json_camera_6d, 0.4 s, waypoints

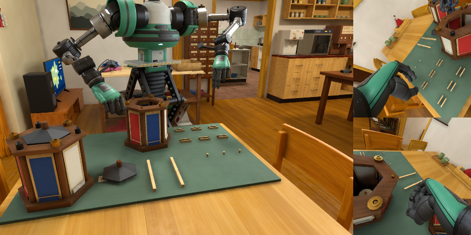R -219 -8 877, 16 86 48, 75 21 -63, 4, tips 18 33 106, 18 59 108, 7 45 63, -10 42 56, -22 42 51. L 184 -150 1066, 1 94 34, 19 -33 93, 20, tips 15 -29 125, 24 -64 126, 6 -64 125, -10 -40 66, -22 -39 60. Base. Camera 468, 0 -94 -34
{"right": {"position": [-0.219, -0.008, 0.877], "rotation": [0.645, -0.461, 0.610, 0.747, 0.210, -0.631], "gripper": 0.004, "thumb": [0.018, 0.033, 0.106], "index": [0.018, 0.059, 0.108], "middle": [0.007, 0.045, 0.063], "ring": [-0.010, 0.042, 0.056], "little": [-0.022, 0.042, 0.051]}, "left": {"position": [0.184, -0.150, 1.066], "rotation": [-0.982, -0.058, 0.178, 0.187, -0.330, 0.925], "gripper": 0.020, "thumb": [0.015, -0.029, 0.125], "index": [0.024, -0.064, 0.126], "middle": [0.006, -0.064, 0.125], "ring": [-0.010, -0.040, 0.066], "little": [-0.022, -0.039, 0.060]}, "base": [0.000, 0.000, 0.000]}

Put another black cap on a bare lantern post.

{"right": {"position": [-0.178, -0.041, 0.883], "rotation": [0.566, -0.701, 0.433, 0.745, 0.211, -0.632], "gripper": 0.000, "thumb": [0.018, 0.039, 0.104], "index": [0.019, 0.052, 0.104], "middle": [0.007, 0.045, 0.063], "ring": [-0.011, 0.042, 0.057], "little": [-0.021, 0.042, 0.051]}, "left": {"position": [0.184, -0.150, 1.066], "rotation": [-0.982, -0.058, 0.182, 0.191, -0.343, 0.920], "gripper": 0.021, "thumb": [0.016, -0.029, 0.125], "index": [0.024, -0.064, 0.126], "middle": [0.006, -0.065, 0.125], "ring": [-0.010, -0.040, 0.066], "little": [-0.021, -0.039, 0.060]}, "base": [0.000, 0.000, 0.000]}
